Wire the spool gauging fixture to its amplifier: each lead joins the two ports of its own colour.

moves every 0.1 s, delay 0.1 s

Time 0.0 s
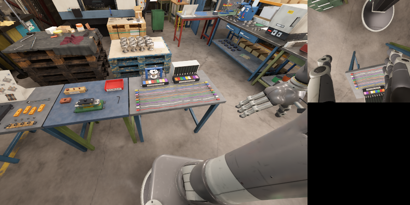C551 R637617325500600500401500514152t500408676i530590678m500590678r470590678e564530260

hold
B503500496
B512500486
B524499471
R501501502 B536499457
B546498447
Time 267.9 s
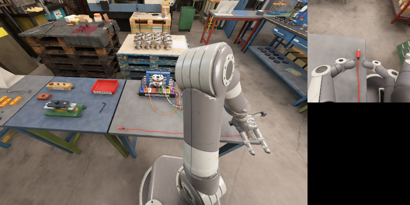C551 R642658316563576487492491401016t500479658i530625657m500519660r470624657e528541301

hold
hold
hold
R503504499
R506507499
R510509498e506508514
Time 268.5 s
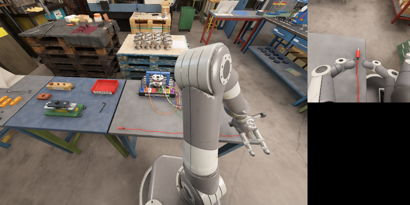C551 R643660315563576487491491401016t500479658i530625657m500519660r470624657e529542303

R511511498501500500500e507510517
R512513498e510510517
R512513498e511510516
R510513498e510510515
R506513499e507509513
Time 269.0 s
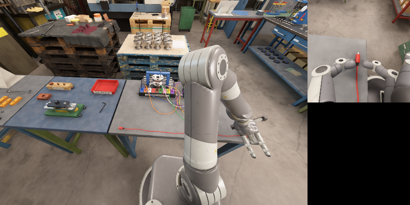C551 R649667314563576488491491401016t500479658i530625657m500519660r470624657e534548313

R503512499
R501509500
R499507500
R499504500
hold
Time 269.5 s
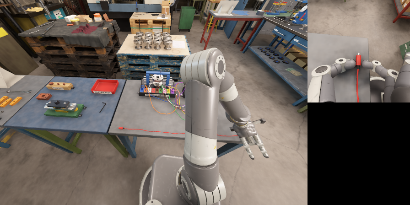C551 R651672314563576488491491401016t500480657i530625657m500519660r470624657e536551316

R500502499t500499501
hold
hold
Rt500503501m500495500
hold
Rt500504501m500495500
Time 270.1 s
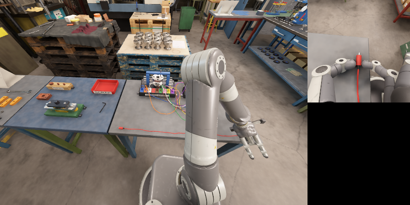C551 R651672314563576488492492401011t500481657i530625657m500516660r470624657e536550316

Rm500499500
Rt500506497i500497503m500487493r500497502
Rt500514491i500493506m500474482r500493506
Rt500520486i500493506m500466473r500492506
Ri500492506r500492506
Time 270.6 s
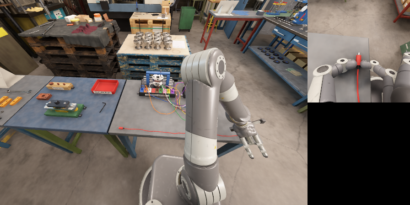C551 R651672314563577488492492401008t500483657i530621661m500514660r470620661e536550316

Rt500522485i500492506m500465473r500492506
R500500499i500492506r500492505
R499496499i500492505r500492505
R498491499i500492505r500492505
R496486499t500520487i500492505m500468476r500492505
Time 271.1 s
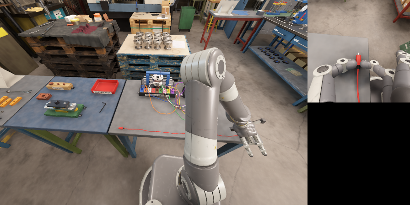C551 R650670314563577488492491401007t500483658i530607670m500514660r470607670e535549315

R494483500t500517490i500492505m500473481r500492505
R493481501t500513492i500492505m500477485r500491504
R492482501t500510494i500494503m500482489r500491504
R493486501i500498501r500493503
R496490500i500501499
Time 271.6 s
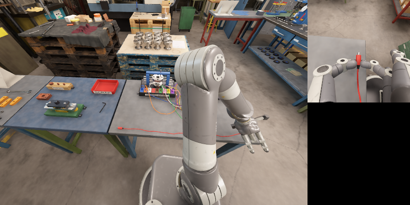C551 R647661314563577488492492401007t500483658i530597676m500513661r470594677e528545307

R498495500i500501499r500499500
Rr500501500
Ri500499500
R500500500i500498501
hold
R498497502501500501500i500497501r500500499
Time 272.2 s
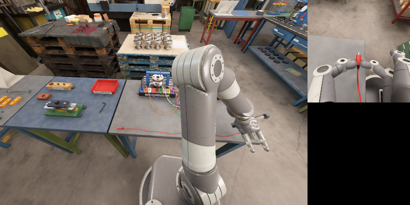C551 R646659314563576488491491401007t500483658i530597676m500513661r470594677e527544306

R496492505502501503500
R493485508503503506500
R489477513504504509500
R484468519507506512500t500512493m500480488r500501500
R479461524509507515500t500514491m500477485
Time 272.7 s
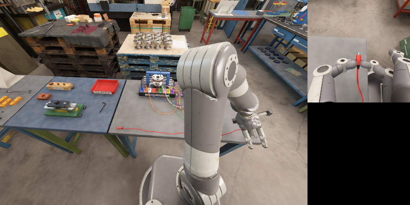C551 R642653318556582489488495401007t500483658i530594677m500513661r470594676e529538296

R476457527510508518500t500516490m500474482
R475455530510509519500t500518488m500471479
R474458533510509520500t500520486m500468475
R472464538511509520500t500522484m500465472
R471472542511509520500
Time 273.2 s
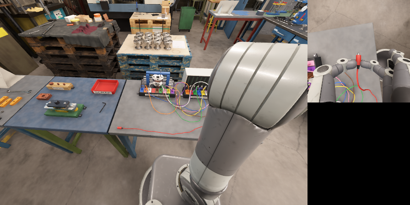C551 R629631334526596500473507404007t500483658i530594676m500513661r470595676e537530277

R469479546511509521500t500524484m500464472
R468487548511509521500m500464471
R469493550512509520500
R469495550512509519500
R469496550511508519500
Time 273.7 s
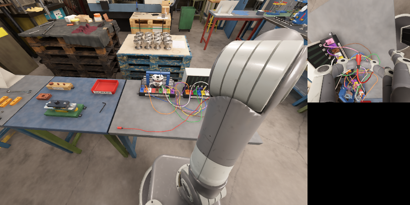C551 R609620362489597520451512414007t500484658i530594676m500514661r470595676e541534290

R469496551511508519500
R469497551512509519500
R469497550512509520500
R469497549512509519500
R469503549511509519500
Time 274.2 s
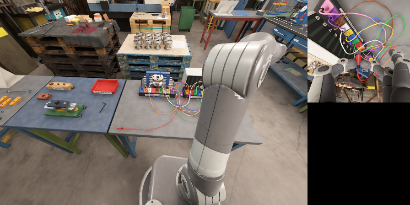C551 R593618387464584540435508424007t500484658i530594676m500514661r470595676e543539299

R469512548511509518500
R475528539510507515500
R485546523507505510500
R494556509504501505500
R499559500501495502500
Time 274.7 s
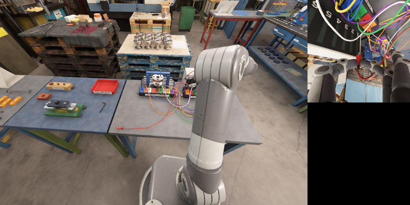C551 R578631409448563558425500434007t500484658i530594677m500514661r470595676e544549314

R501549494500489500500
R502530491501483500500t500524483m500463470
R501514490500481500500
R501508492500484500500
R500506494500488500500
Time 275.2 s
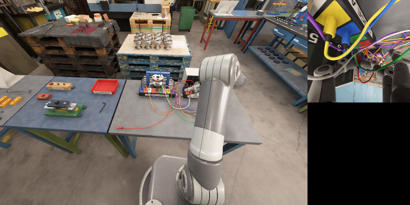C551 R578649406436562545442500418007t500484659i530594676m500514661r470595676e554558323

R500504496500493500500t500523484m500464472r500499500
R500502498499496500500t500520486i500496502m500468476r500496502
Rt500517489i500492503m500472481r500492503
Rt500514491i500493502m500477485
Rt500512492i500499500m500479487r500498501
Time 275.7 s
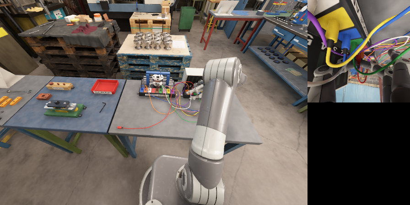C551 R578651404430562536454499411007t500484659i530589679m500514661r470589678e558561325

Ri500504499r500503499
R500501500i500505498r500505498
R500503500
R500506500501501500500i500503499r500504499
R500507500
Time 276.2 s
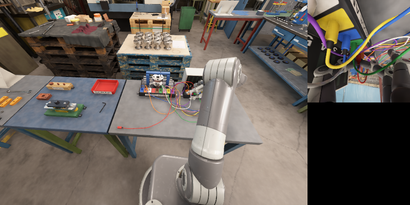C551 R578652404431562536453499412007t500484659i530592677m500514661r470592677e558561325

R500506500
R500505500
R500504500
R501504500
R501504500
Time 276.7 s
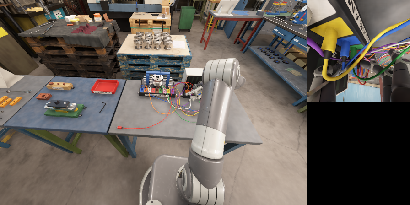C551 R578655404431562537453500412007t500484659i530594677m500514661r470594677e559562326

R501504499t500514492m500477486r500500499
R501503499t500516490m500474483
R501503500t500518488m500471479
Rt500520486m500468476
Rt500522484m500465473
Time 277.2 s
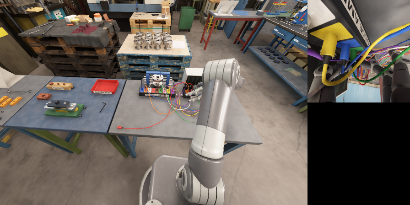C551 R579656404431562537453500412007t500484659i530594677m500514661r470594676e559563327

Rt500524482m500462469
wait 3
R501503500
R501504500
R501505500
R500506500
R500507500
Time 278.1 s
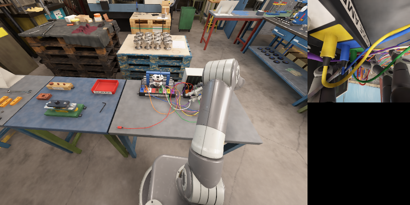C551 R579656404431562537453500412007t500484659i530594677m500514661r470594676e559563327

R500507500
R501508500
R501509500
hold
hold
R500509500
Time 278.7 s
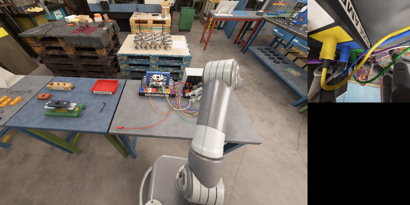C551 R579657405431561538452500412007t500484659i530594677m500514661r470594676e560563328

R500510500
R500511500
R500507500
R500505500
hold
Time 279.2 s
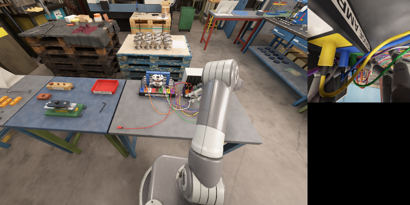C551 R579659404431562537453500412007t500484659i530594677m500513661r470594676e559564328

hold
R500503500t500522484i500503498m500465473r500503499
R500501500499500500500t500512491i500515492m500480486r500515493
R500500500t500499497i500521488m500499496r500519490
R500499500t500495500i500521487m500506499r500521487
Rt500494499i500516489m500508499r500515489
R500498500t500494500i500511491r500511491
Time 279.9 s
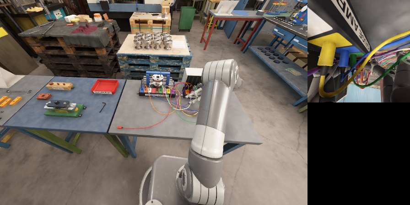C551 R579659404431562537452500412011t500481658i530616664m500516659r470616664e559564327

R498498501500505500500m500503501
R496497502500510498500t500497500i500503497
R495496502499510498500t500499500i500504496m500499500r500504496
R495497502499508498500t500501501e482493497
R498499501499505499500i500505496r500504496
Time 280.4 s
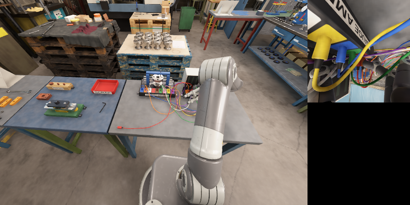C551 R577657405437564545442500419021t500476658i530621660m500520660r470622660e552560325

Rt500502500r500503497
R501500500i500503497
hold
hold
Rt500504500m500496500
